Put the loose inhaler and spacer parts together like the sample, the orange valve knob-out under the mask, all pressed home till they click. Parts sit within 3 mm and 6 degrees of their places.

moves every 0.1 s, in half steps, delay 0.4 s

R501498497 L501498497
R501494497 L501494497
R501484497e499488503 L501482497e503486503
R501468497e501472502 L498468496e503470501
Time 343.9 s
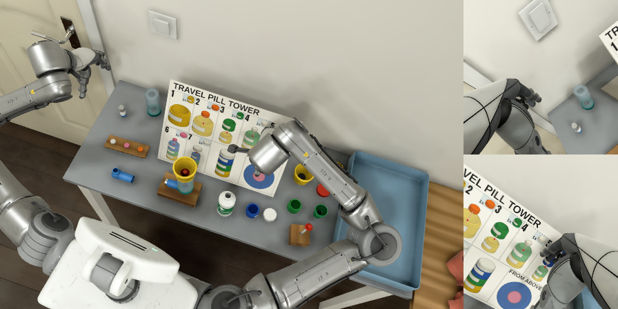C563 R547748376500600500537500593104t509490633i525612635m507613635r489613631e608722306 L421745431500600500463500407104t509510633i525388635m506387635r489387631e343742376

R498456496e501458502 L500454496e501458502
R498448496e500450500 L500446496e506454504
R501442497e498450501 L501440497e507450506
R501450497e499460503 L501450497e504458505
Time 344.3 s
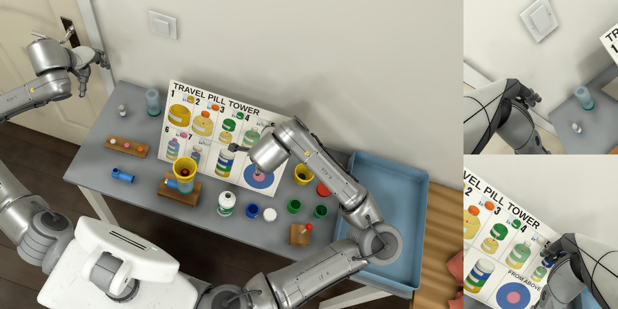C563 R547746376500600500537500593104t509490633i525612635m507613635r489613631e608721306 L421742432500600500463500407104t509510633i525388635m506387635r489387631e343741376

R501456497e499462503 L501456497e504462505
R501458497e501462502 L499458498e503462503
R501456497e501460502 L499458498e503460501
R498454496e499458503 L501454497e503456503
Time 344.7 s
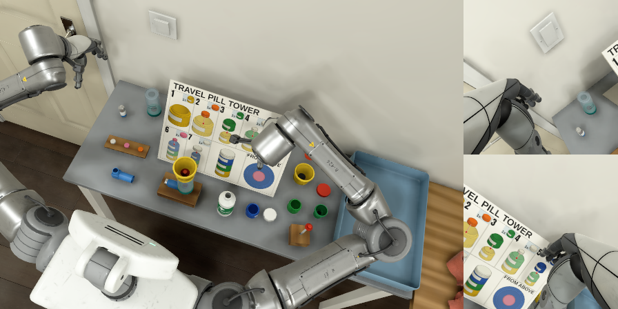C563 R547734376500600500537500593104t509490633i525612635m507613635r489613631e607710306 L421731431500600500463500407104t509510633i525388635m506387635r489387631e344730377

R501458497e498460501 L501456497e503460503
R501464497e499468503 L500462496e503466503
R501470497e501470502 L500470496e501472502
R501480497e502476499 L501480497e500478500
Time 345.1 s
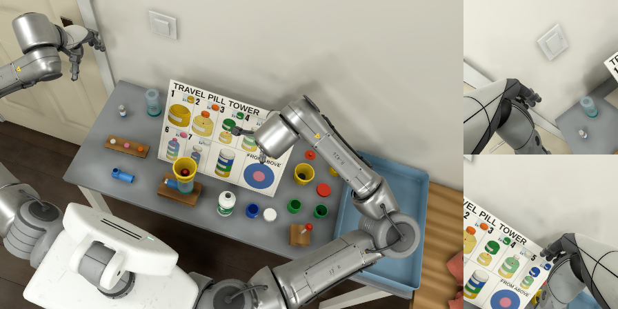C563 R547725376500600500537500593104t509490633i525612635m507613635r489613631e607702307 L421722431500600500463500407104t509510633i525388635m506387635r489387631e344721377

hold
hold
hold
hold
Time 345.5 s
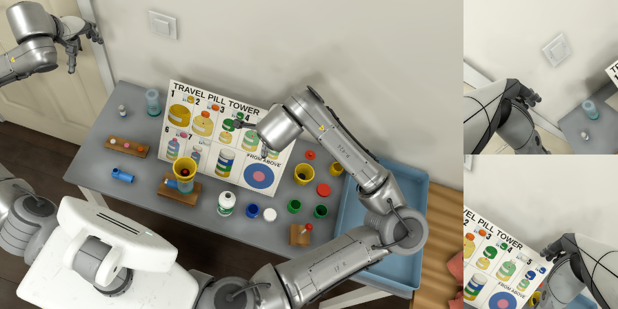C563 R547718376500600500537500593104t509490633i525612635m507613635r489613631e607694307 L421715431500600500463500407104t509510633i525388635m506387635r489387631e344713376

hold
hold
Lr500507501
Lr499535497
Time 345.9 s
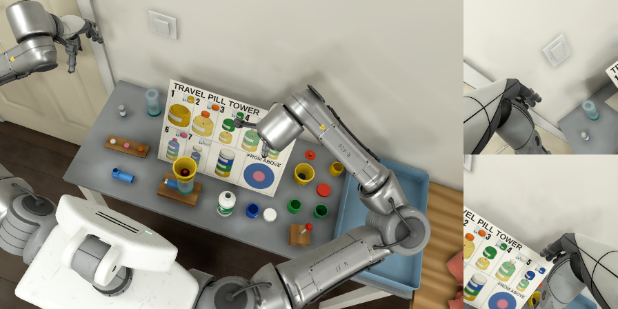C563 R547718376500600500537500593104t509490633i525612635m507613635r489613631e608692306 L421715432500600500463500407104t509510633i525388635m506387635r489387631e343712376

Li501500500r500564471
Lr500558450
Lr503528448
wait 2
Lr500500496
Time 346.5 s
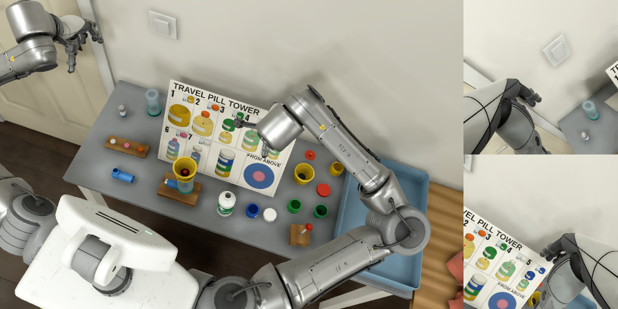C563 R547718376500600500537500593104t509490633i525612635m507613635r489613631e608692306 L421715431500600500463500407104t509510633i525388635m506387635r486428625e343712376

L506508493501506502500t501495501i500504501m500503500
L516528486502520505500t501492501i500507501m500507500
L528548479506536508500t502490500i500509500m500509500
L538566472507550510500t502490500i500510500m500510500
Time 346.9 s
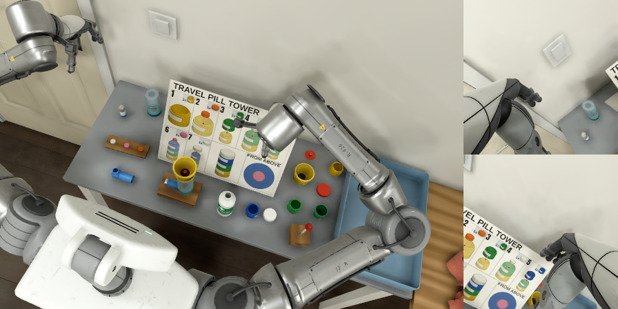C563 R547718376500600500537500593104t509490633i525612635m507613635r489613631e608692306 L421715431500600500463500407104t509510633i526388635m506387635r489456573e343712376

L542572470509556511500t502490500i500510500m500510500
L539570469509558511500t502490500i500510500m500511500
L538568468511560510500t502490500i500510500m500511500
L536570464512564508500t501496500i500509500m500511500
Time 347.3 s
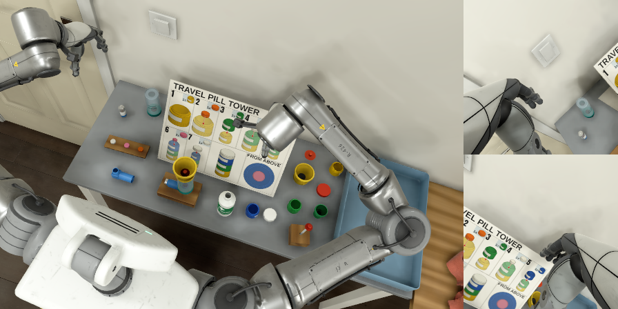C563 R547718376500600500537500593104t509490633i525612635m507613635r489613631e608692306 L424721429496600502450500413091t510502634i526396636m506394635r489457571e343715376

L533570461514568507500t500489499i500504499m500506499r500500499
L528566459516570506500t500501500i500500499m501500500r501500500e495552480
L521562458517572503500t500499500i500501500m500501500r500500501e494548476
L514560452518574501500t500490499i499506500m500506499r501500500
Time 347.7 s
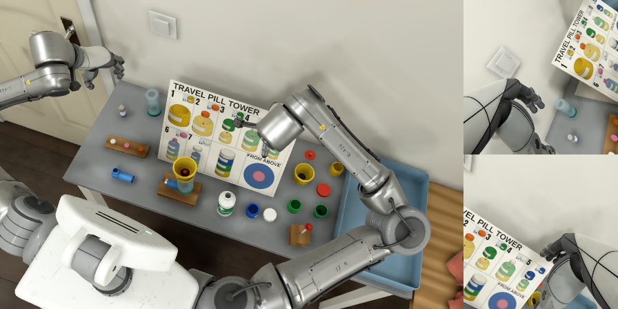C563 R547718376500600500537500593104t509490633i525612635m507613635r489613631e608692306 L433736424491599512418500442064t512489634i526409636m506408635r489457571e343725374

L508558448517576499500t502471494i499515498m500515497r500500497
L500554445516576497500t500499500i500501500m500500501r499500500
L494552443515576493500t498511502i501495501r500500501e484528465
L486552440514576492500r500500502e489532466
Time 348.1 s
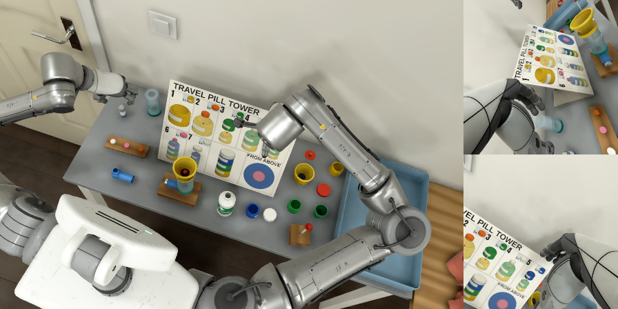C563 R547718376500600500537500593104t509490633i525612635m507613635r489613631e608692306 L439751416497596528400500490056t513485634i526413635m507413635r489457571e341735370

L482550440513576490500m500497500
L477548440511578491500i500499500
L476548441508578490500
L477546444506576489500
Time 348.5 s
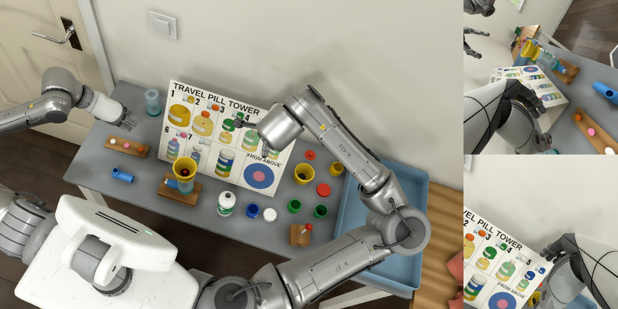C563 R547718376500600500537500593104t509490633i525612635m507613635r489613631e608692306 L440763405518592536411500545043t514477633i525418635m507418635r489457571e337740362

L478546451503574488500
L481544458503572488500
L488540468501570488500
L493534479500568491500
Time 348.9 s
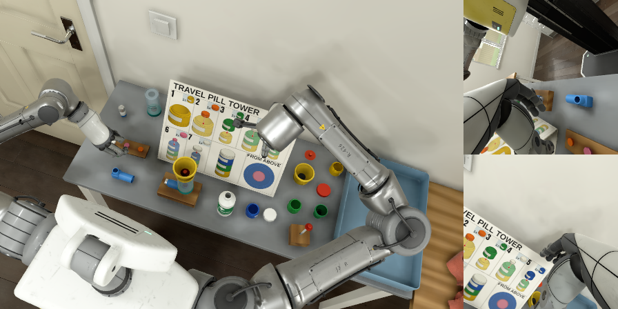C563 R547718376500600500537500593104t509490633i525612635m507613635r489613631e608692306 L437774392544586527449500586052t513483634i526415636m507415635r489457571e335746355

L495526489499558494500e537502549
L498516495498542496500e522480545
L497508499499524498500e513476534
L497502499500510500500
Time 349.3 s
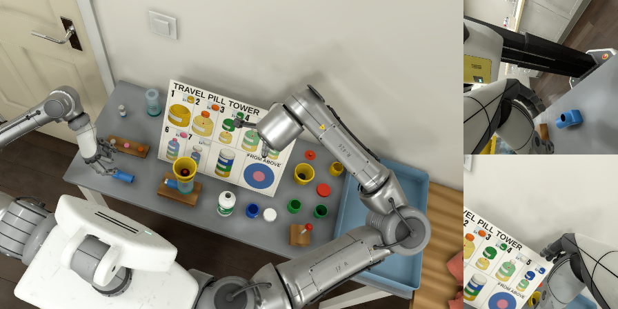C563 R547718376500600500537500593104t509490633i525612635m507613635r489613631e608692306 L434783382561579501499500600052t513483634i526415636m507415635r489457571e339753356

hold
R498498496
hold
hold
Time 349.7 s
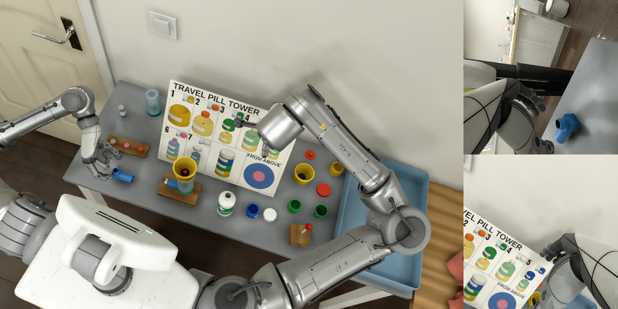C563 R547718376500600500537500593104t509490633i525612635m507613635r489613631e608692306 L433787380562576480531500595052t513483634i526415636m507415635r489457571e344751364

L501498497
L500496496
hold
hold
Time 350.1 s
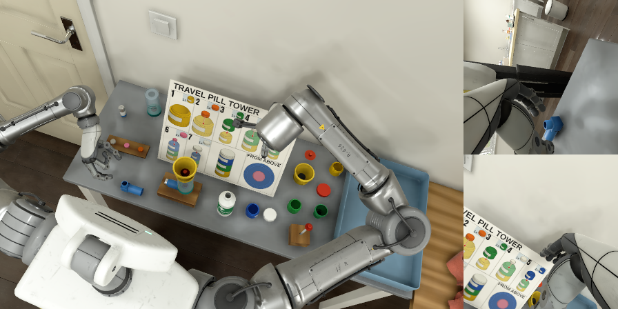C563 R547718376500600500537500593104t509490633i525612635m507613635r489613631e608692306 L433787380561577480532500595052t513483634i526415636m507415635r489457571e344750364

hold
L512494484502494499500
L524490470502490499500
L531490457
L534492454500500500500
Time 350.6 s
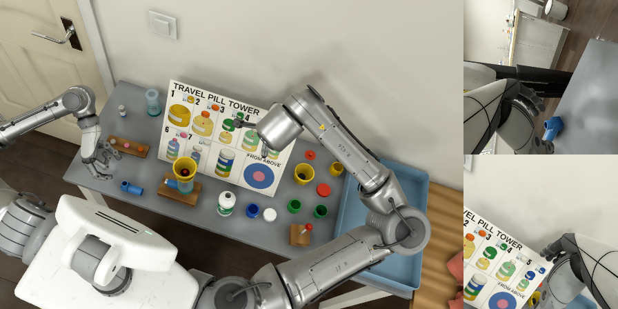C563 R547718376500600500537500593104t509490633i525612635m507613635r489613631e608692306 L433787380561577480532500595052t513483634i526415636m507415635r489457571e344750364

L531502462498504501500
L522510475498506501500
L511508486
hold
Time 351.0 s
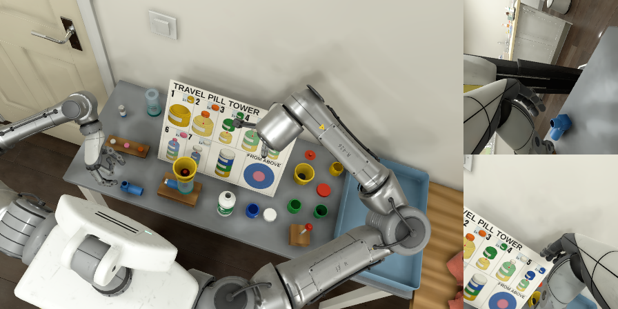C563 R547718376500600500537500593104t509490633i525612635m507613635r489613631e608692306 L438786374562577483527499596052t513483634i526415636m507415635r489457571e343751363

hold
hold
L499516498t501497500i500502500m500502500
L499534498499500498500t501494500i500505500m500505500
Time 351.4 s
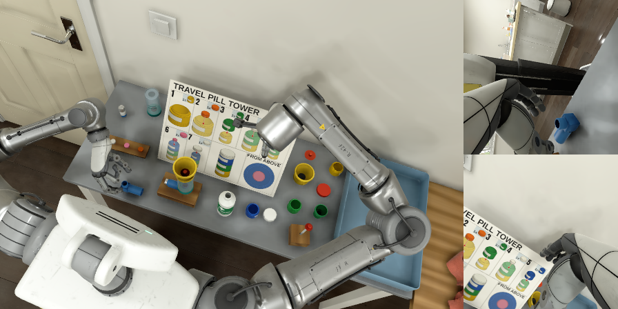C563 R547718376500600500537500593104t509490633i525612635m507613635r489613631e608692306 L442787369561577481530500595052t513483634i526415636m507415635r489457571e346754364

L499548498i500506500m500505500
L497554499t501495500i500506500m500505500
L499546498t501495500i500506500m500505500
L499532498t501495500i500506500m500505500
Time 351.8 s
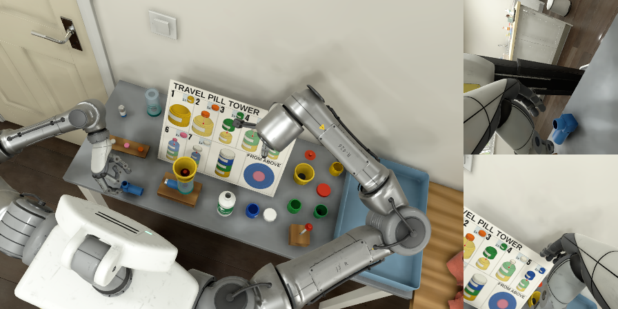C563 R547718376500600500537500593104t509490633i525612635m507613635r489613631e608692306 L442790369561577481530500595050t513482634i526416636m507416635r489457571e346755364

L499516498t501495500i500506500m500505500
Lt501495500i500506500m500505500
L501498497t501495500i500506500m500505500
Lt501495500i500506500m500505500
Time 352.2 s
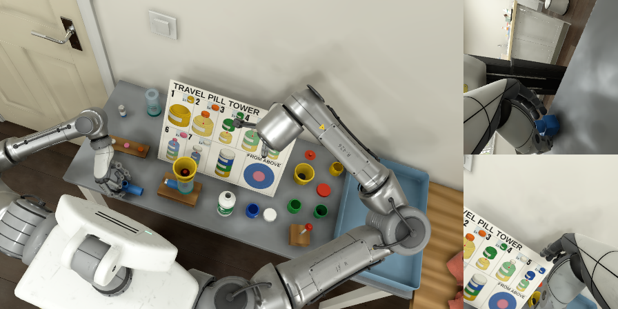C563 R547718376500600500537500593104t509490633i525612635m507613635r489613631e608692306 L442800369562576480530500595035t514475635i526424636m507423635r489457571e347760360

Lt500500499i500501500m500505500
Lt500497499i500503499m500501500
Lt502481495i498510497m500507497r500500498
Lt504465488i497517494m499513494r500500497
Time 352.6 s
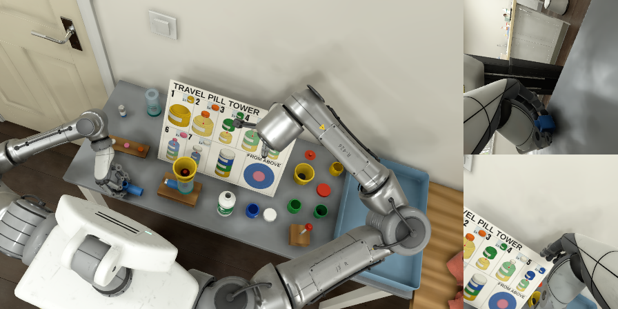C563 R547718376500600500537500593104t509490633i525612635m507613635r489613631e608692306 L442801369562576480530500595025t515470635i526430636m507429635r489457571e347761360

Lt505462484i497519493m499516492r500500497
Lt503470488i498517494m499513494r500500497
L499494498t503470489m500513494r500500497
L500474500500496504500t503470489r500500497
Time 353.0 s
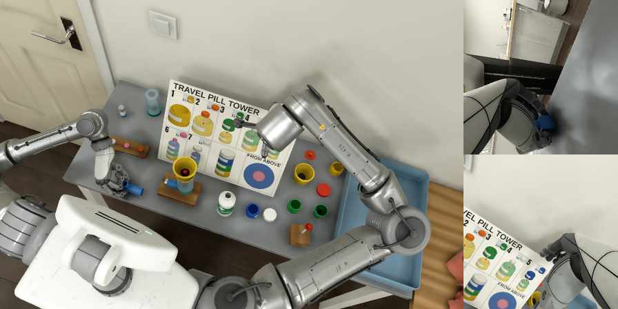C563 R547718376500600500537500593104t509490633i525612635m507613635r489613631e608692306 L442801369562576480530500595022t515469634i526432636m507431635r489457570e347761360

L501450506500488509500t503470489r500499497
L500432520499472518500t503470488r500499497
L500424535499458527500t503468488i497517494m499514494r500499497
L501424550494452531500t504464485i496519493m499516493r500499497
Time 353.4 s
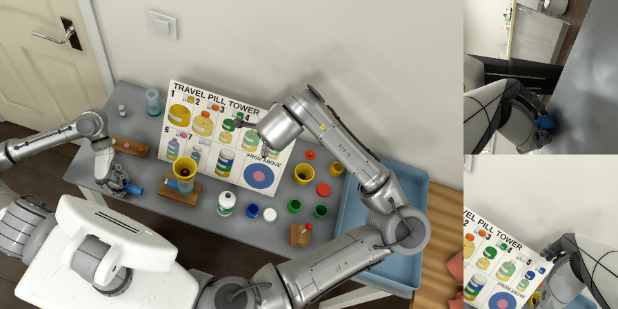C563 R547718376500600500537500593104t509490633i525612635m507613635r489613631e608692306 L442800369561577481530500595021t515469634i526432636m507431635r489457566e347761360

L499430562492450532500t505461482i496521491m499518491
L496436574489446534500t505459481i496523491m499519491r500499499
L494442579486444533500t505459481r500499499
L491448578483446530500t505460481i497522491
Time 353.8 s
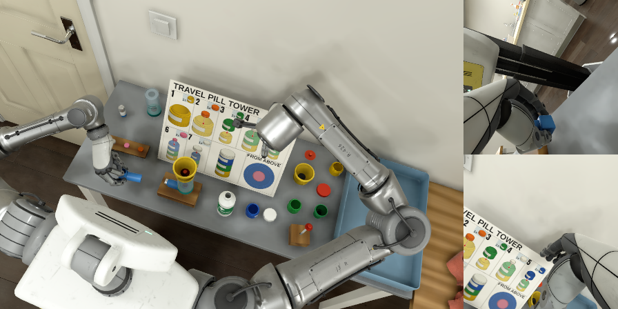C563 R547718376500600500537500593104t509490633i525612635m507613635r489613631e608692306 L441787376551586493507504600021t515468634i526432636m507431635r489455562e345753364

L491456572481448526500t504463484i498520492m498517492
L491464572481446526500t504464485i498520493r500499500
L490468575478444525500t504463484
L489472577476440524500t505459481i496522492m498519491
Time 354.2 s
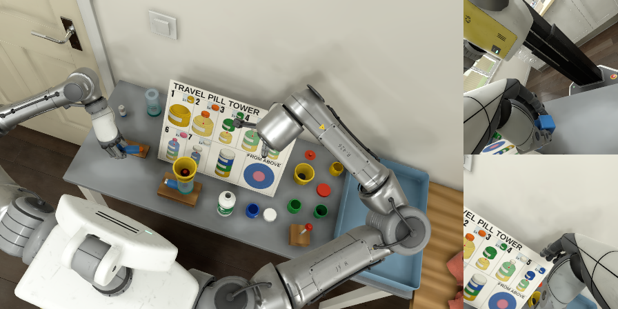C563 R547718376500600500537500593104t509490633i525612635m507613635r489613631e608692306 L440775390532595501471509595020t515468634i525432636m508431635r489454561e346741372

L488476576471438524500t505459481
L488480571470440520500t505460481
L489488568469440518500t505460481i495522491e517482519
L490494566465438516500t505460481e516486517
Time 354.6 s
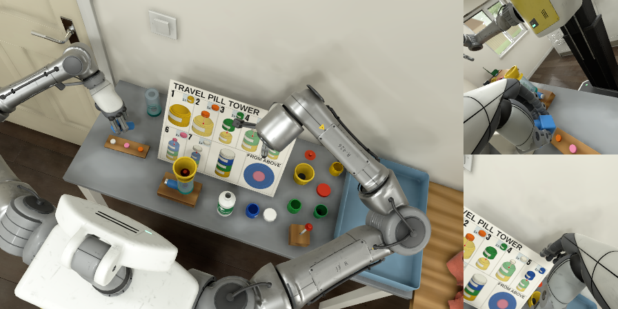C563 R547718376500600500537500593104t509490633i525612635m507613635r489613631e608692306 L437767409511599493430513570020t515468634i527432636m508431635r489453560e349733378

L488500562464436512500t505460481
L487510559462436508500t505460481
L486518552460436505500t505460482
L489526544459436501500t505460482
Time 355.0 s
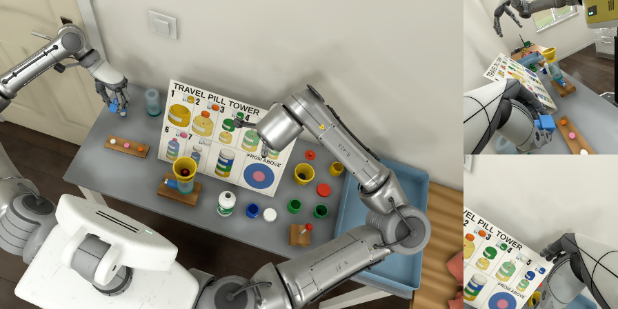C563 R547718376500600500537500593104t509490633i525612635m507613635r489613631e608692306 L434763424504596472405512529020t516468634i525432636m507431635r489453560e352729382

L490532535459438496500t505460481
L491532524464446494500t505460481
L491530513472456491500t504460481
L494524505479466492500t504460481e484512483
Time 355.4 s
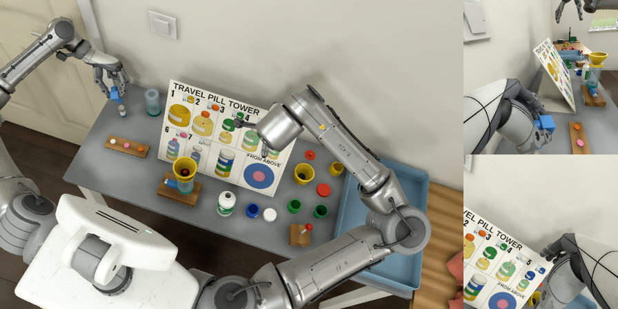C563 R547718376500600500537500593104t509490633i525612635m507613635r489613631e608692306 L432765436518584449403508479020t516468634i525431636m507431635r489453560e354728383

L496516502484476494500t504463484i498521492m499517492
L500506500492488497500t502470489i499517494m499513494r500500499
Lt502471489
Lt502471489
